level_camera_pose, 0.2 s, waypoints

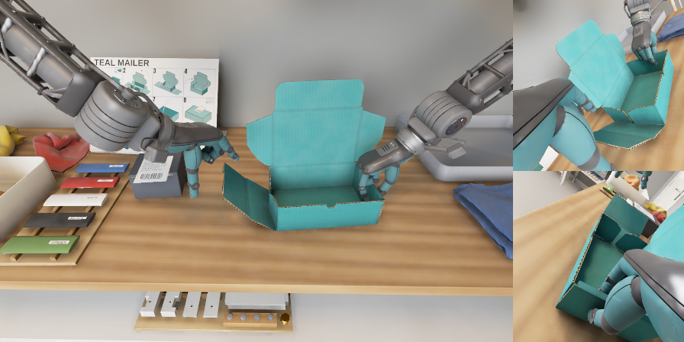R 258 426 528, -1 100 -1, -100 -1 3, 0, tips 15 36 123, 16 54 123, 7 46 59, -10 43 56. L -85 318 473, 18 97 18, -66 26 -71, 69, tips 16 11 123, 15 -103 125, 6 -44 74, -10 -41 66. Base. Camera 471, -1 55 83, 100 1 0
R565606382499600499400499503000t500500500i500500500m500500500r500500500 L479579368518597518434526429069t500500500i500500500m500500500r500500500 B500500500

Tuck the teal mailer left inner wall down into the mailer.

R565609382t505533485i505474486m500500504r500499501 L474581367518597518433526430066t500498500
